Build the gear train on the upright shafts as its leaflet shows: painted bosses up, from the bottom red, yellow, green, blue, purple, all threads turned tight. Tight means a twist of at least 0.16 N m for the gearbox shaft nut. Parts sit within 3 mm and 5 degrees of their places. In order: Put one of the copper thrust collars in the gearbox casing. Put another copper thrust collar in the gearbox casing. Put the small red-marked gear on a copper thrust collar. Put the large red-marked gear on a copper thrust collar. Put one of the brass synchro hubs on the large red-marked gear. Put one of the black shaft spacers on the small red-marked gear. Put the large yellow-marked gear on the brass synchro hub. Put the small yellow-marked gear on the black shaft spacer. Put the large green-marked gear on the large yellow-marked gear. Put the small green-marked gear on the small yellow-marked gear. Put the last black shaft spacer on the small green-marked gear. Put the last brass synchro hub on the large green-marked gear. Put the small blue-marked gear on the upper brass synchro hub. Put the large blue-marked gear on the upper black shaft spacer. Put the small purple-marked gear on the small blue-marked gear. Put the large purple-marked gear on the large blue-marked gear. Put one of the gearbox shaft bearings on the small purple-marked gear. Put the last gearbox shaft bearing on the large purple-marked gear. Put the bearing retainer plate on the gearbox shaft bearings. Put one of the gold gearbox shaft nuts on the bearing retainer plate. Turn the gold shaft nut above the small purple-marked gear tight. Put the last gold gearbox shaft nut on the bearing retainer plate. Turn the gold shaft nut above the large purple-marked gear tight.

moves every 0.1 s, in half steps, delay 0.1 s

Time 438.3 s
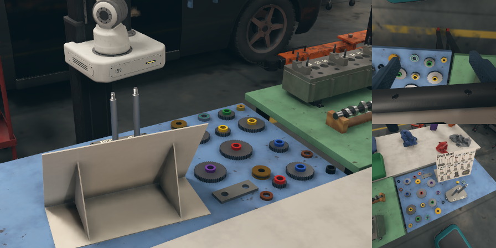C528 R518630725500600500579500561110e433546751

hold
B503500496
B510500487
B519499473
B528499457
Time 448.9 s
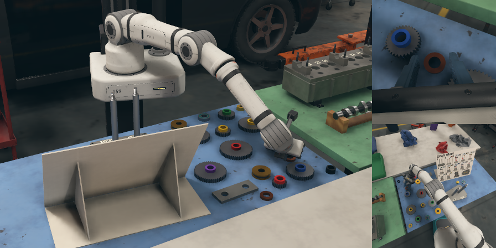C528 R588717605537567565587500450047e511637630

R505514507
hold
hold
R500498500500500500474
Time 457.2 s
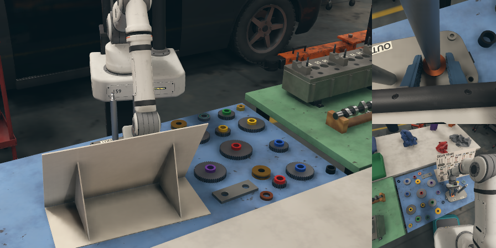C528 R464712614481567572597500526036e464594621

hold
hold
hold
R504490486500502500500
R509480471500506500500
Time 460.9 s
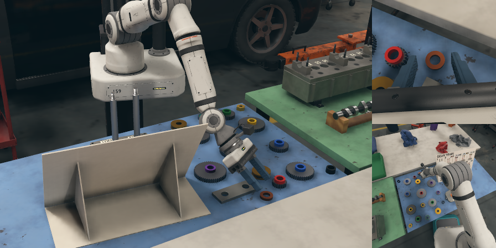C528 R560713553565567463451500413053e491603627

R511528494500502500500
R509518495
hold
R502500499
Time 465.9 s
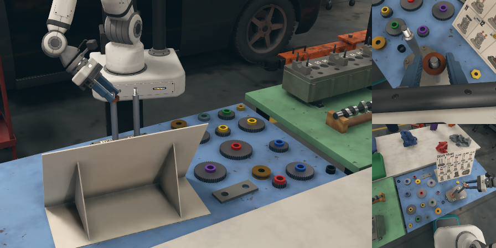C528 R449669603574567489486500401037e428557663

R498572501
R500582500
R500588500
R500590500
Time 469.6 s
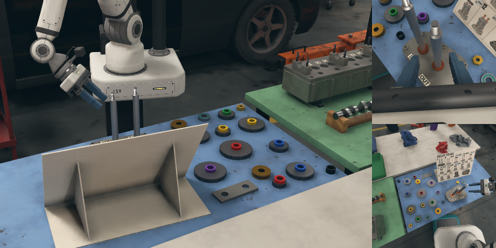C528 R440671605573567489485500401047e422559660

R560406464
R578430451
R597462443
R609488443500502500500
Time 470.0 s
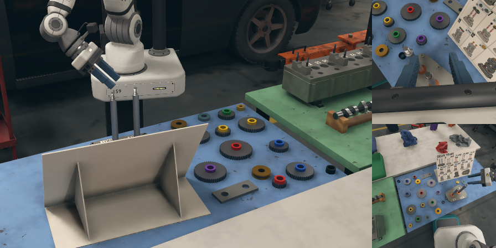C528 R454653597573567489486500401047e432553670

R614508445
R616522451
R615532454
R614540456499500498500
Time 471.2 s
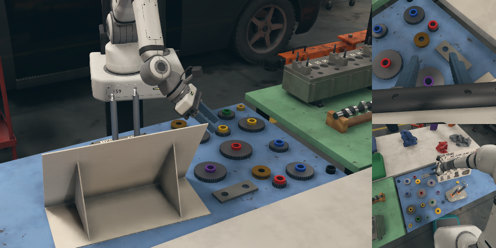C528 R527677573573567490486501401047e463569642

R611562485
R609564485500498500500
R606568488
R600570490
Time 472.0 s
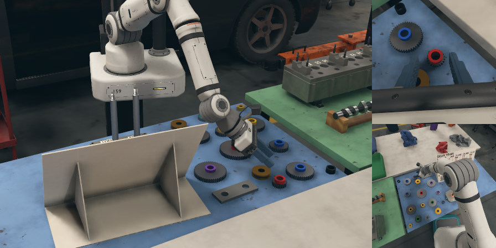C528 R567702569574567491487500401047e490595630

R511516500
hold
hold
hold
R511520496
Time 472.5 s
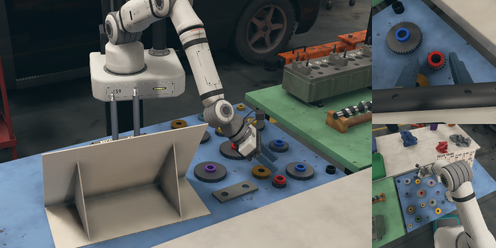C528 R569705569574567490487500401047e492599629

R523538492
R525542493
R520536497
R513528500500500500500
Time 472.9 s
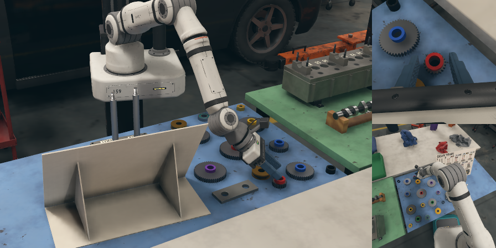C528 R573712568574567491487500401047e495605628

R509520497
R504510499
hold
hold
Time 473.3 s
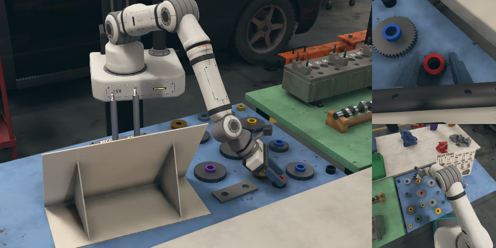C528 R575717567574567491487500401047e497610627

R500498500500500500470
hold
hold
hold
hold
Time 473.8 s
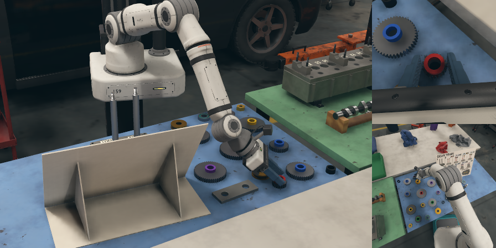C528 R575716568574567491487500401036e497609627

hold
hold
hold
R496482501
R489462506500496500500
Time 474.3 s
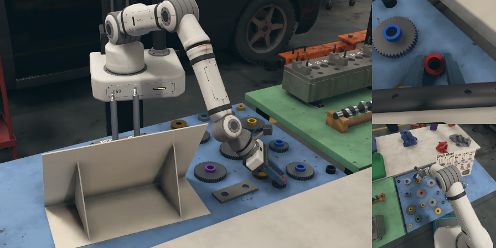C528 R575716568574567491487500401032e497609627

R471440519500486500500
R450428532500476500500
R428422544500468500500
R415422553500462500500
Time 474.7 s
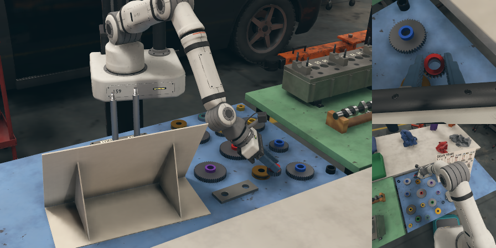C528 R569705571574567497497500400032e491599629

R407426556502458499500
R405430554503454501500
R400430552501452502500
R397430551500450500500
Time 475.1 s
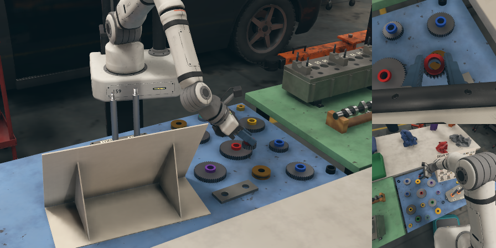C528 R552691581573567516522500402032e479585632

R394432550502448499500
R394434548503446501500
R392434544501446502500
R390434543501446502500
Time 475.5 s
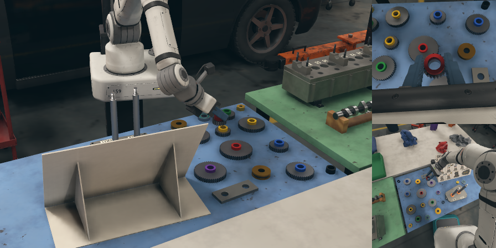C528 R527674592560567544560500420032e469577636

R385438540503444501500
R384440538502444499500
R382442539502444499500
R380446540501442502500
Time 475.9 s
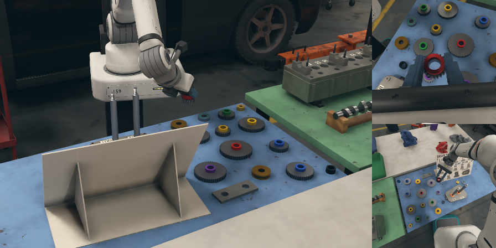C528 R502661601537567564587499450032e461571640

R378454538501442502500
R378466540501444502500
R394488537503450501500
R420508532503460501500
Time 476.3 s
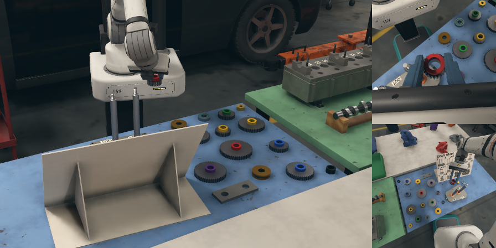C528 R476651609508568573599500489032e456566646

R452522521501472502500
R475526513500482500500
R490518508
hold
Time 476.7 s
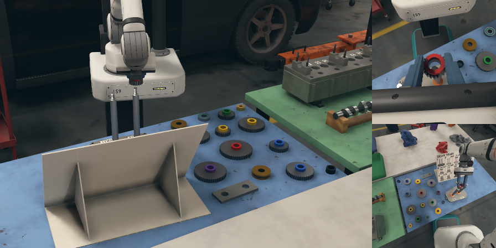C528 R464655614492567574599500511032e456564647

hold
hold
R502510499
R503520501
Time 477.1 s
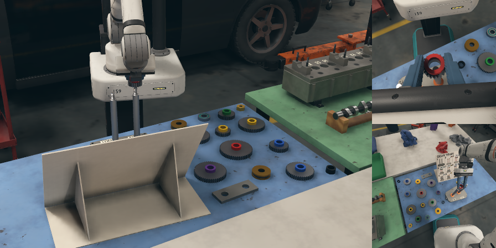C528 R464656614491567574599500512032e456564647

R501526502
R500530500
R500532500
R500534500
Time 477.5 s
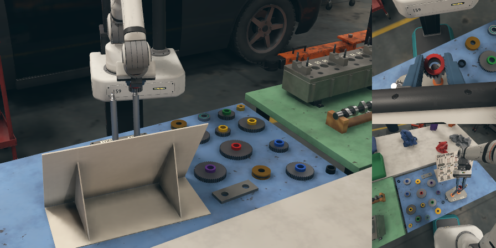C528 R464660614491567574599500512032e456566645

R500540500
R500552500
R500568500
R500580500
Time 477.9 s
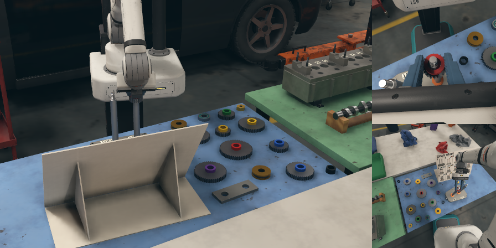C528 R464671614491567574599500512032e457570640

R500586500
R500586500
R500584500
R500582500
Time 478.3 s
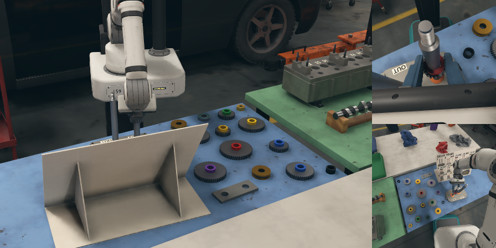C528 R464689614491567574599500512032e459580631

R500568500
R500550500
R500530500
R500518500
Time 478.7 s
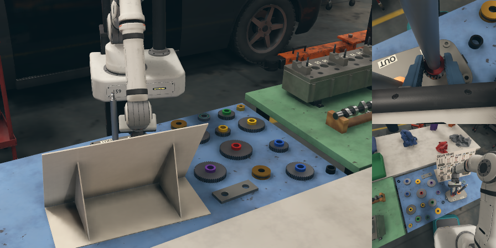C528 R464705614491567574599500512032e460589624

R500508500
hold
hold
R500500500
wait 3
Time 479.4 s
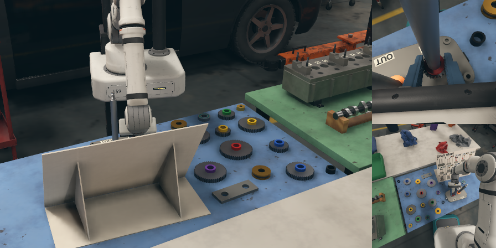C528 R464707614491567574599500512031e460590623

hold
hold
hold
hold
R500500500500500500510
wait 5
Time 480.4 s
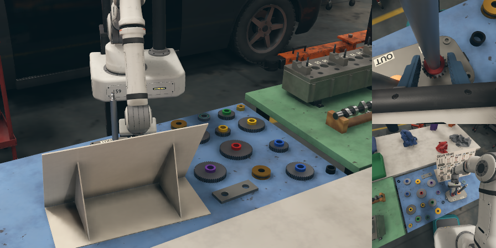C528 R464707614491567574599500512041e460590623

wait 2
R501494491
R504486480
R515476469500504500500
R530470464500510500500
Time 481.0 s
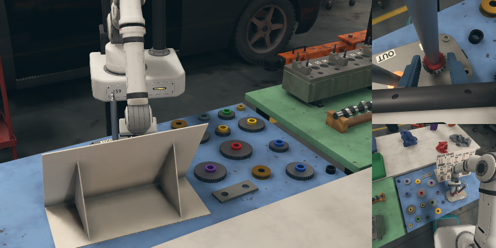C528 R464705612491567574599500512041e460591623

R550472468500516500500
R571476478500524500506
R596482490500534500500
R614486500500544500500
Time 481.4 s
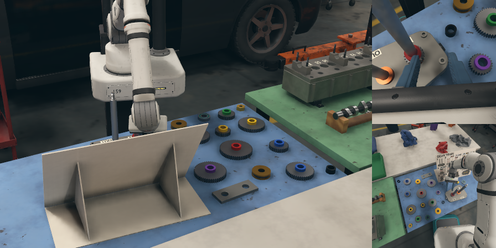C528 R478699605502567574600500497048e462591623

R626490509500548500500
R630492514499550498500
R631496518499550498500
R631498516499548498500
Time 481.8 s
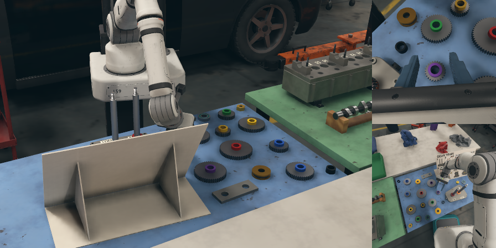C528 R505697608528567569593501462048e469589626

R629504512499544498500
R625512507499540498500
R604524508500532500500
R579532508500522500500
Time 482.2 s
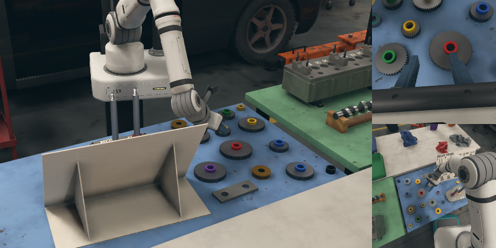C528 R532699610547567557577501436047e478587630

R550534510499514498500
R526528508
R510516505
R503506501500502500500
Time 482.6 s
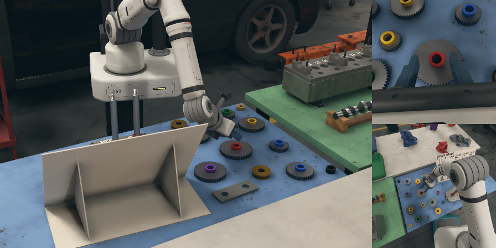C528 R542705612552567553571500430047e485591631

hold
hold
R509518507
R517536513
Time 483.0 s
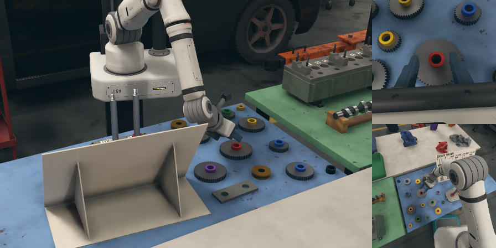C528 R542706612552567553571500429047e485592630

R519540512
R515534512497500499500
R510526509
R505520507500500500500
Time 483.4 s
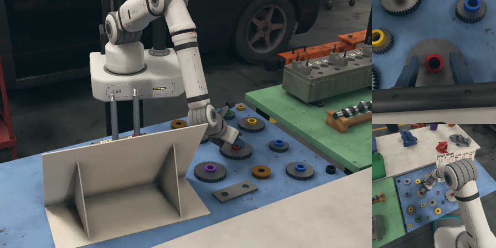C528 R546714615552567552571500430047e489597629

R503510503
hold
hold
R500500500500500500469
hold
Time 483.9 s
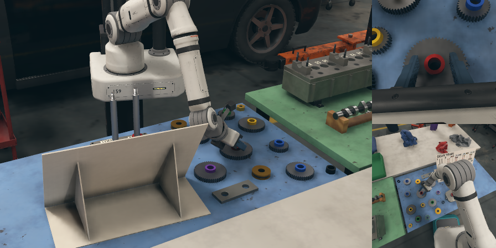C528 R546716616552567553571500430047e490598629

hold
hold
hold
hold
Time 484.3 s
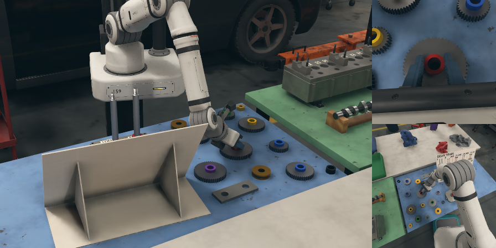C528 R546716616552567553571500430031e490599629

hold
hold
R497482499
R490464497
R474436492
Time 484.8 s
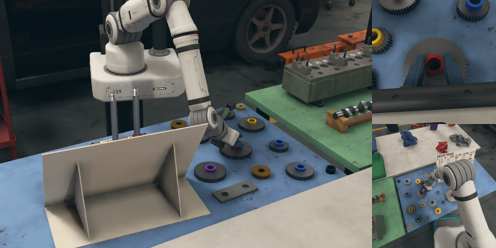C528 R546716616552567552571500429030e490598629

R456418488
R437404484
R426402483
R420404483
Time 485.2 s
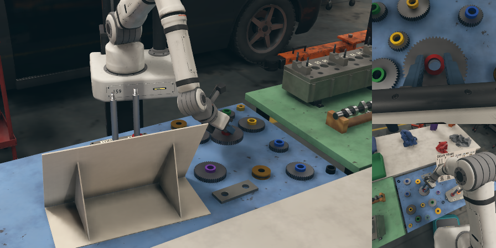C528 R538700613552567552571500429030e481586633

R418408482
R416408483
R414410483
R414412483
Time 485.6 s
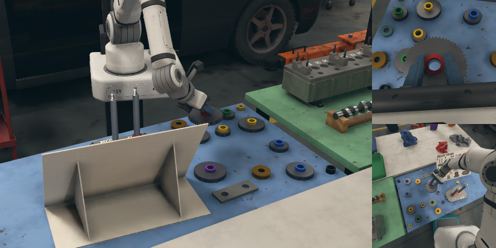C528 R520681609552567552571500429030e468574639

R412414484
R408418485
R404422487
R401428488
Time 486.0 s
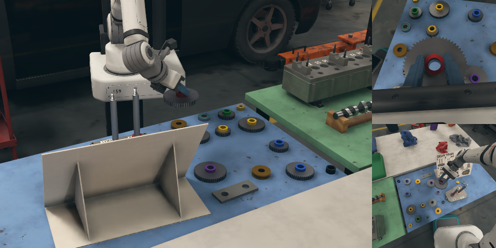C528 R498661605552567552571500429030e457565646

R397434489500500500500
R391444491
R386456495
R383474498502502499500
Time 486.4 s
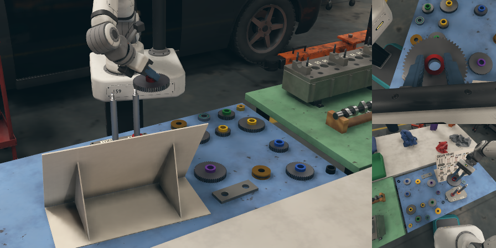C528 R475649603552567552571500429030e446561651

R384494502
R403514508
R427528509
R458532508
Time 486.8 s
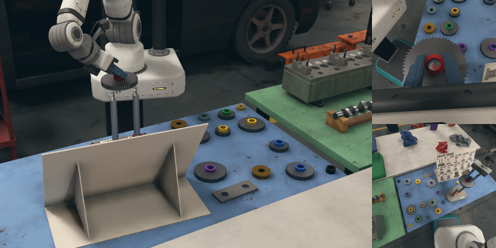C528 R453650603553567552570500429030e437562651

R481530507
R493516505
hold
hold
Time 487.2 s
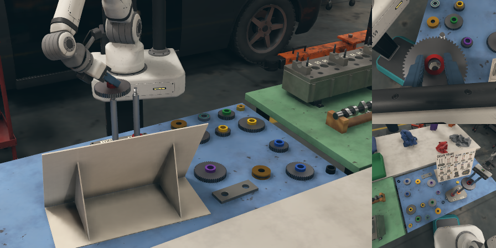C528 R449656604553567552570500429030e434564649

hold
R500504500
R501514502
R499522503
R499526503
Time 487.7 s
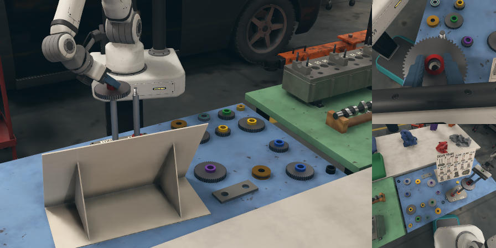C528 R449658604553567552570500429030e434564648

R498528501
R500528500
R500536500
R500546500
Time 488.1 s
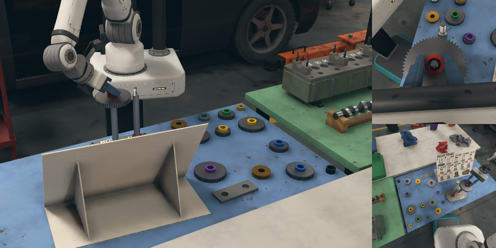C528 R449665604553567552570500429030e433567645

R498564501
R498576501
R500582500
R498580501
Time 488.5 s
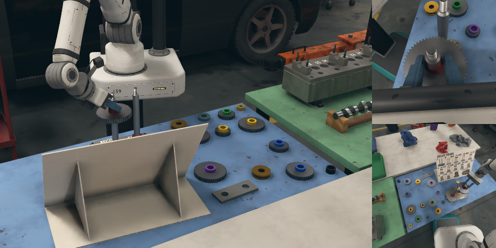C528 R449680604553567552570500429030e431573637

R498580501
R500576500499500498500
R500562500
R498544501
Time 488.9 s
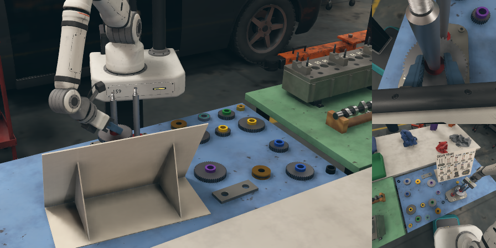C528 R449699604553567552570500429030e429584628

R498528501
R500516500
R500504500
hold
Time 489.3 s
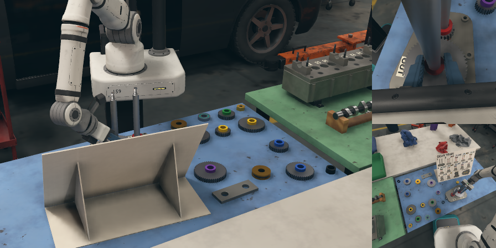C528 R449706605553567552570500429030e428589624

hold
R499496498
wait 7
R500500500500500500511
hold
hold
